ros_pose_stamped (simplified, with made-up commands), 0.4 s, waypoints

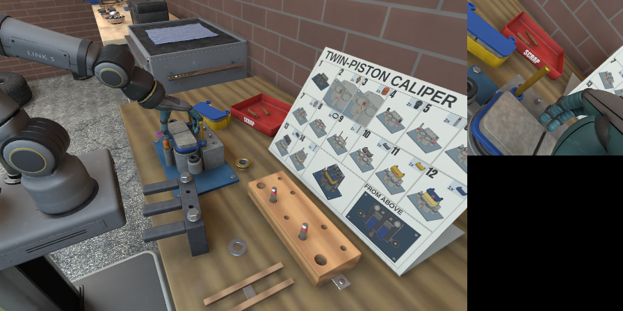R 370 -58 101, 0 0 -100, 100 -1 0, 60, tips 13 2 105, 20 76 106, 5 75 106. Base. Camera 252 -620 457, 33 72 -62, 90 -44 -3
pose: {position: {x: 0.3697, y: -0.0577, z: 0.1007}, orientation: {x: 0.711, y: 0.703, z: -0.001, w: 0.002}}
gripper: {position: 0.0604}
thumb: {thumb_x: 0.0127, thumb_y: 0.0024, thumb_z: 0.1046}
index: {index_x: 0.0200, index_y: 0.0757, index_z: 0.1056}
middle: {middle_x: 0.0054, middle_y: 0.0751, middle_z: 0.1056}
base: {forward: 0.0000, left: 0.0000, turn_left: 0.000}

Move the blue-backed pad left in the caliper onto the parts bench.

gripper: {position: 0.0497}
thumb: {thumb_x: 0.0127, thumb_y: 0.0073, thumb_z: 0.1046}
index: {index_x: 0.0200, index_y: 0.0717, index_z: 0.1057}
middle: {middle_x: 0.0054, middle_y: 0.0689, middle_z: 0.1055}
base: {forward: -0.0001, left: 0.0001, turn_left: 0.000}
